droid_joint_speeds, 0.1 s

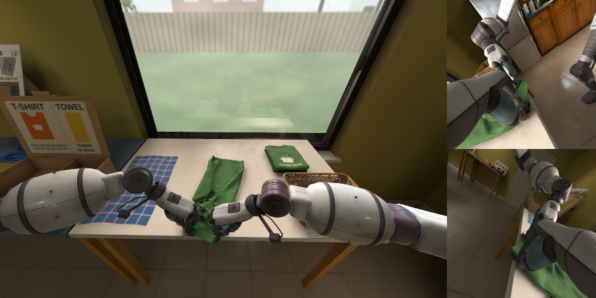R joints 87 52 -81 127 77 -40 -16, 503 12 25, 2 22 -98, 10 97 22, 0, tips 21 48 155, 25 66 155, 5 60 154. L joints 92 63 -82 120 105 -51 -53, 530 136 24, -1 -11 -99, 11 99 -11, 0, tips 18 -44 154, 26 -61 154, 7 -62 155. Torso joints 412. Base. Head 0 35. Camera 232 0 581, 82 0 -57, 0 -100 0

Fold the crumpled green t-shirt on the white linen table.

[-0.01, 0.05, 0.06, 0.06, -0.02, 0.06, 0.09, 1.00, 0.000, 0.000, 0.000, 0.000, 0.000, 0.000, 0.000, 0.000, 0.000, 0.00, 0.01, 0.08, -0.03, 0.19, -0.05, -0.07, 1.00, 0.000, 0.000, 0.000, 0.000, 0.000, 0.000, 0.000, 0.000, 0.000, 0.000, 0.000, 0.000, 0.00, 0.00, 0.00]
